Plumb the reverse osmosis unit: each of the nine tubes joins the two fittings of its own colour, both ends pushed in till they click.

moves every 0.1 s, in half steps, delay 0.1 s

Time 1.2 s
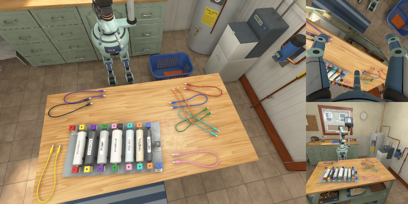C564 R444662429500600499597500526142t500418647i571541647m429541647e415575509

hold
R500492500
R501478498e500480500
R501464498e501460498
R501462496e501450498
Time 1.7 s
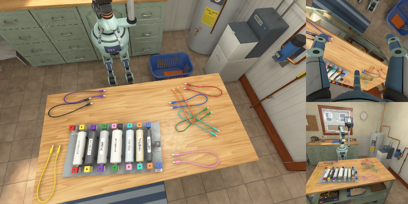C564 R444658430500600499597500526142t500418647i571541647m429541647e415574509

R500476497500500500500e501462498
R499492502500500500500e501480498
hold
hold
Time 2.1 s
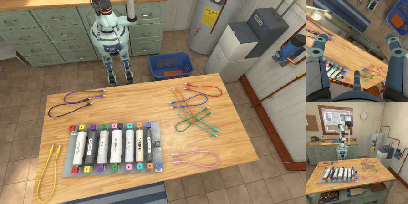C564 R444654429500600499597500526142t500418647i571541647m429541647e415566508

R500498503500500500500
hold
hold
hold
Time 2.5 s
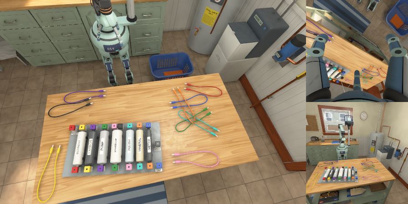C564 R444654430500600499597500526142t500418647i571541647m429541647e415566509

hold
hold
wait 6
B507501499
B519502497
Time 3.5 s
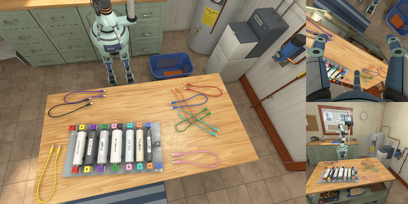C564 R444654430500600499597500526142t500418647i571541647m429541647e415566509

B533504495
B545505493
B555506492
B560507491
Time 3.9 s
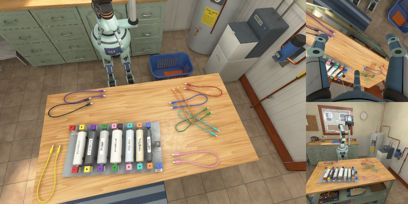C564 R448654415500600499597500524142t500418647i571541647m429541647e421566491

B560507491
B556506492
B549506493
B538505494
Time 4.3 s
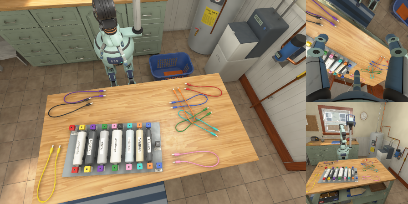C564 R454654392500600499598500522142t500418647i571541647m429541647e428566472

B526503496
B512501498
hold
hold
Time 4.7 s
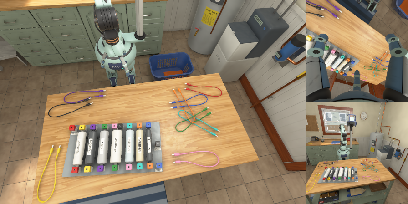C564 R457654379500600499598500521142t500418647i571541647m429541647e432566460

hold
hold
hold
hold
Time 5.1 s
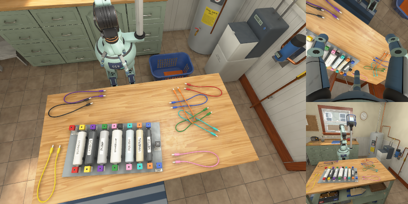C564 R457654381500600499598500521142t500418647i571541647m429541647e432566461

hold
hold
hold
R491506498500514500500t500509500i492495500m508495500
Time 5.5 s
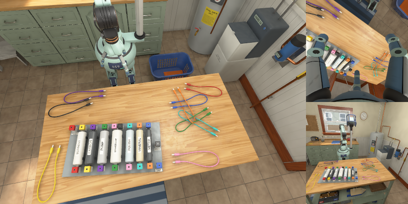C564 R457654381500600499598500521142t500418647i571541647m429541647e432566461

R482512497502530501500t500512500i490494500m510494500
R474518495503542500500t500511500i491495500m509495500
R470522493503550500500t500508499i491495499m509495499
R468522493504554501500t500506500i491495500m509495500
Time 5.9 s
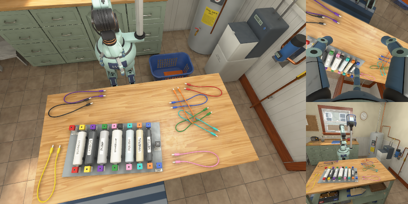C564 R453656380500600500600500501125t500430647i561535647m439535647e432566460

R468522493503554502500t500505500i491495500m509495500
R468524493503556502500t500506500i490494500m510494500
R468522493503556502500t500507500i490494500m510494500
R468522493503556502500t500508500i490494500m510494500
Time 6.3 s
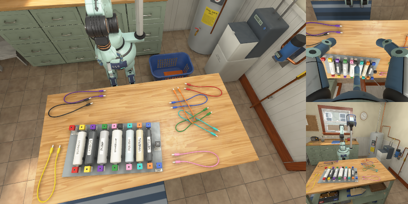C564 R446661378500600503592501461103t500437647i550529647m450529647e433567457

R468524493502554501500t500508500i490494498m510494498
R465524494503554502500t500508500i490494494m510494494
R466522495503554502500t500508500i490494490m510494490
R468522493503556502500t500508500i489494488m511494488
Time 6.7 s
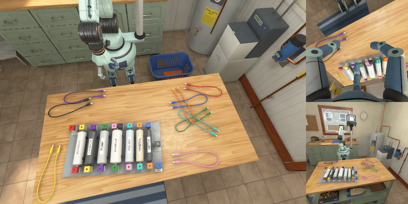C564 R438667377501600505565503424072t500449647i535520643m465520643e433568452

R468522493502556504500t500512494i490495492m510495492
R468524493502554504500t500512490i491495495m509495495
R468524493503554502500t500512488i492495499m508495499
R466522492503554502500t500511491i495497499m505497499
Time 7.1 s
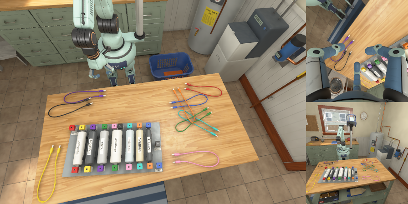C564 R432671375502600506533506406047t500461641i525514633m475514633e433568448

R466522492502554504500t500509495i496498500m504498500
R468522493502554504500t500507498i498499500m502499500
R468524493503556502500t500505500
R466524492503556502500t500504500
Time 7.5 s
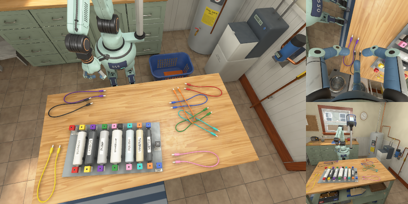C564 R425676374503600508492508401031t500473632i519511633m481511633e431569443

R465524494504554505500t500503500
R466522495504554505500t500504499i496498498m504498498
R468522493502554504500t500502500i500499500m500500499
R466524492502556504500i501500500m499500500
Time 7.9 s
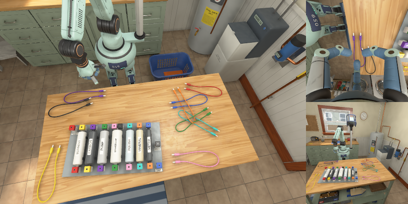C564 R417682372504599509453510413026t500478632i518510632m482510632e429571438

R465524494505556504500
R465524494504554505500
R466524492502554504500
R466524492502556504500
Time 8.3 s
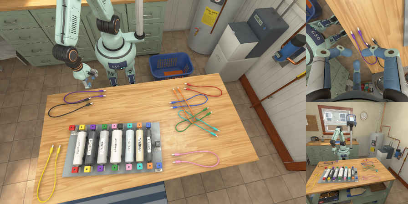C564 R410687371505599510421510439026t500479633i518510632m482510632e426573433

R469522495502550504500
R480514497502530504500
hold
R500500500500502500500
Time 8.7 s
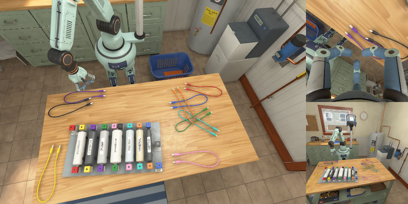C564 R404691369507599509405509470026t500479633i519510632m481510632e423575428

hold
hold
R485510496500522503500
R472520494502546504500
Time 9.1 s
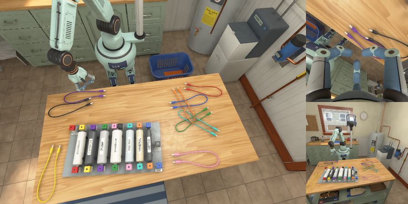C564 R403691369507599509404509473026t500479633i519510632m481510632e422576428

R465524494503554502500
R465524494502554504500
R463524493502556504500
R465524494502556504500
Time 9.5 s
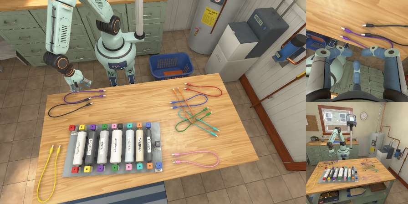C564 R397696368508599508401507508026t500479633i519510632m481510632e419578424

R465524494504554505500
R466524492504554505500
R465526494502556504500
R465524494502554504500
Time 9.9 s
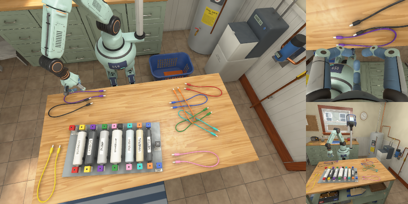C564 R388702366508599507415503552026t500479633i519510632m481510632e413582419

R463526493502554504500
R466524492502552504500
R474518495500542503500
R484512498500528503500
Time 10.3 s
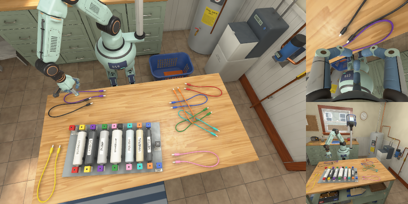C564 R381707365508599505438501579026t500479633i519510632m481510632e409585416

R491506498500514503500
R496504499500506500500
R497502500500504500500
hold
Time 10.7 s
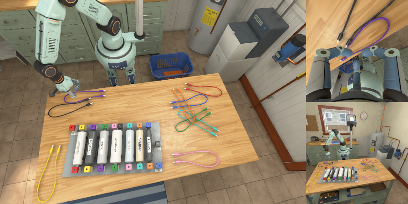C564 R379709364508600505450500587026t500479633i519510632m481510632e407586415

hold
hold
R510512493501500498500
R522526484502502497500
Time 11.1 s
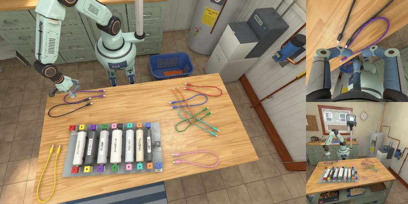C564 R379709364508600505451500587026t500479633i519510632m481510632e407586415

R532540477502504494500
R537546473503506492500
R540550473504506491500
R540550473503504492500
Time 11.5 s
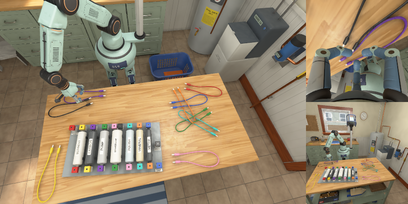C564 R386718359513599507454500589026t500479633i519510632m481510632e407591409

R532550477502504494500
R526548482
R516538489500502497500
R505524496
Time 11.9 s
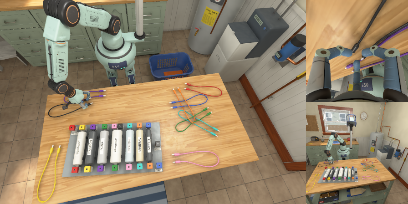C564 R393729355517598508456500590026t500479633i519510632m481510632e407600399

R500514500
R499508502
hold
hold
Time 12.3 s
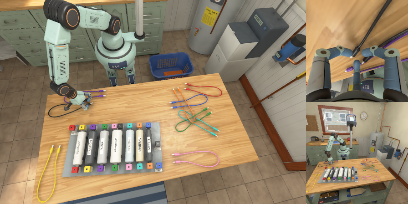C564 R393731355517598508456500590026t500479633i519510632m481510632e406601399

hold
R502502501499500504500
R503506502497504508500
R504510505496506509500
R500510503497504508500
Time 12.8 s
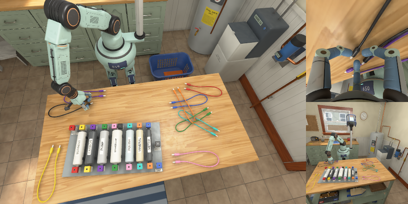C564 R393732355515599507457500590026t500479633i519510632m481510632e407601399

R500510500
R500510500
R500510500
R500510500
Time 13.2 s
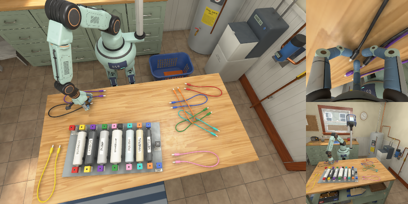C564 R393734355512599505459500591026t500479633i519510632m481510632e408601398

R500508500
R500506500
R500506500
R500506500
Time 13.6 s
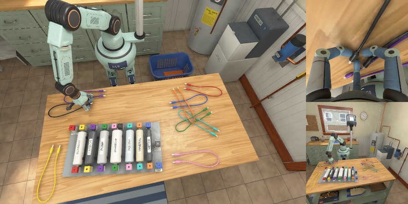C564 R393736355512599505459500591026t500479633i518510632m481510632e407602398

R500498500
Ri501501502
hold
hold
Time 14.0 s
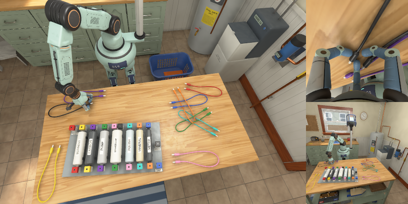C564 R393735355511599505459500591026t500479633i519510632m481510632e407602398

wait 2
R502502501t500505500i496498500m504498500
hold
Ri496498500m504498500
Rt500498500i496498500m499500500
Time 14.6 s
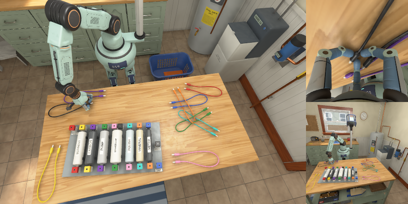C564 R394736356512599505459500591019t500483633i515509632m484509633e407602398

Rt500499500i499500500m501499500
Rt500505497i494497496m507496496
Rt500510494i490494492m512493492
Rt500510494i490493492m511493492
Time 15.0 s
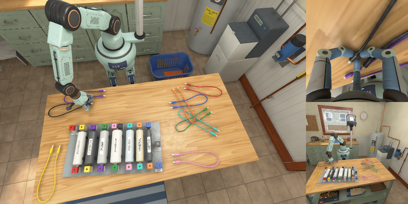C564 R394736356512599505459500591013t500483632i511508631m488508631e407602398

Rt500509495i490493493m509493493
hold
R500502500t500510495m506493495
Rm506493495
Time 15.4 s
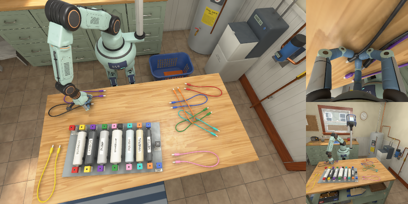C564 R394736356512599505459500591010t500483632i509508630m493508629e407602398

hold
hold
R500502500
hold
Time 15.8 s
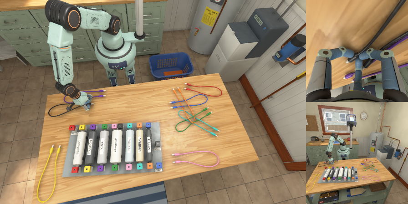C564 R394736356512599505459500591010t500484632i509508630m494509629e407602397

hold
Rt500511494i491492494m505492495
R500500500
R500492500i491492493m506491494
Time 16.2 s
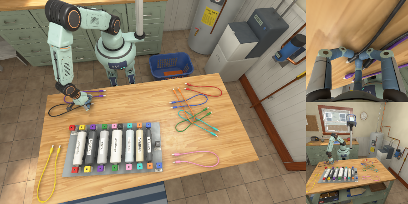C564 R394736356512599505459500591009t500484632i509508631m494509629e407602397

R500484500
R500478500
R500474500m506491494
R500466500
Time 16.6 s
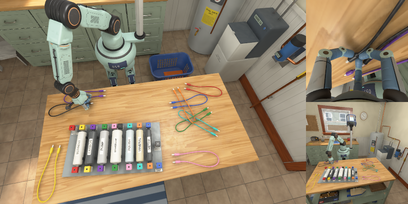C564 R394732356512599505459500591009t500484633i509508631m494509630e408600399

R500470500
R500484500
hold
hold
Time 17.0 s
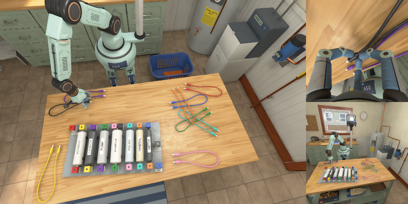C564 R394727355512599505459500591009t500484633i509508631m494509630e409597402

hold
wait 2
R500468500500496500500
R502432501500490500500
R504402501500486500500
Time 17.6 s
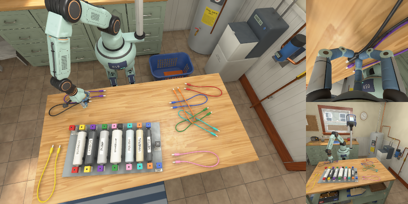C564 R394723355512599505457500590009t500484633i509508631m494509630e409596403

R504384501500482500500
R503374500500482500500t500513492i489491491m507491492
R503374500503482500500t500514492i488490490m509490491
R503372500503482500500t500515490i486489488m510489489
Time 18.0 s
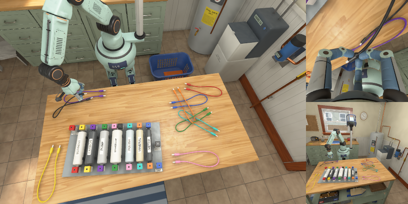C564 R394694356510599507444500583009t500484633i509508631m495509630e416582417

R504374498500482500500
R504374501500482500500t500515491
R504372501501480498500
R510376500501482498500
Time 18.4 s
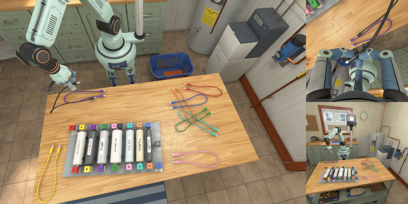C564 R395670356509599508435500576009t500484633i508508631m495509630e419577425

R516376499503482500500
R530376503502482501500
R548384506500482500500
R567394510501482498500
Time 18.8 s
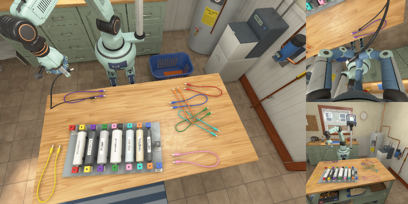C564 R400643356508599509425500566009t500485633i508508631m495509630e423574432

R580408512501482498500
R596420514501482498500
R605432516501482498500
R611438515500482500500
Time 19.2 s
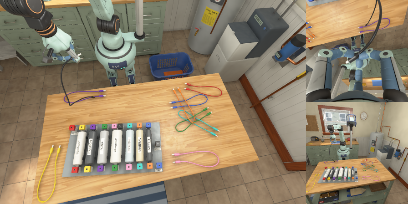C564 R419623359507599510417500555009t500485633i508508631m495509630e428571438

R606442514500482500500
R586454511501484498500
R558470508501490498500
R530486503501496498500
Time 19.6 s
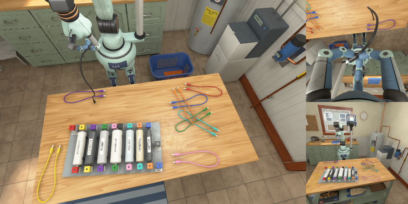C564 R440612363505599511410499544009t500485633i508508631m495509630e433570441

R512494501
R503498500
hold
R501500498
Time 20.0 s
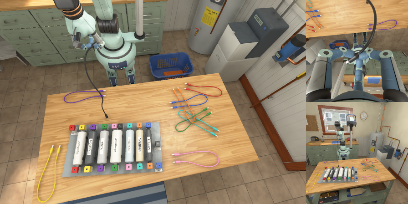C564 R442611363505599512410500544009t500485633i508508631m495509630e434570440

hold
R500500500
hold
hold
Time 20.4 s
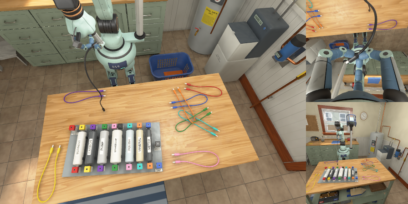C564 R442611363505599512410500544009t500485633i508508631m495509630e434570440

hold
hold
hold
hold
